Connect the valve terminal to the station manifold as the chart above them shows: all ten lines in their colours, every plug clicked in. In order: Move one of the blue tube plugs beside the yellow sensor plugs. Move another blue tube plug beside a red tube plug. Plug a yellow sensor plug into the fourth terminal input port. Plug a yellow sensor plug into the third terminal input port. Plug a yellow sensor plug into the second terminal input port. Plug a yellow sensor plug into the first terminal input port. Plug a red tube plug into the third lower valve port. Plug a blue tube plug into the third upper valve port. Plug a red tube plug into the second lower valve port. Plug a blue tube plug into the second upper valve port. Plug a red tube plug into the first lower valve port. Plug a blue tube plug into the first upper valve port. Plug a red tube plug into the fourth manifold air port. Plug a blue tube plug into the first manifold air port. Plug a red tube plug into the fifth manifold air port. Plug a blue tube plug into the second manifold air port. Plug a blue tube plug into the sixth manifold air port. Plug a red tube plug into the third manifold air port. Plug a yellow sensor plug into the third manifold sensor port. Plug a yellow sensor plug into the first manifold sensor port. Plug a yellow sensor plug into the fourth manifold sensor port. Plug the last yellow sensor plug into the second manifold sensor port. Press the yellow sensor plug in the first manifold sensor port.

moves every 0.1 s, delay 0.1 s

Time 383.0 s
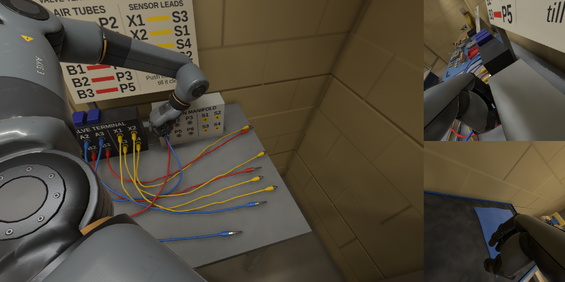C548 R632583225499600499583501444022t517527623i525566624m506566625r487540567e593529152 L459624374497599510595500530009t517465623i525438624m506440624r487459560e428531332 E535548

Lt500509501m500492500r500500506
Lm500496501r500500504
Lt500502500r500501503
L500500500
L500499499
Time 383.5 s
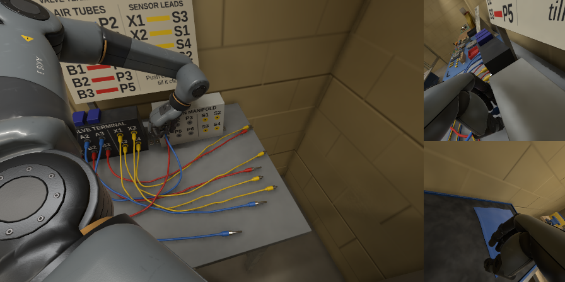C548 R632583225499600500583501444022t517527623i525566624m506566625r487540567e593529152 L459624374497599510595500530023t517473623i525433625m506434625r487460566e428531332 E535548

L501496498
L502492495500501500500
L505487490500502500500e495492495
L511485487500505500500e498491496
L521486485500509500500e503492499
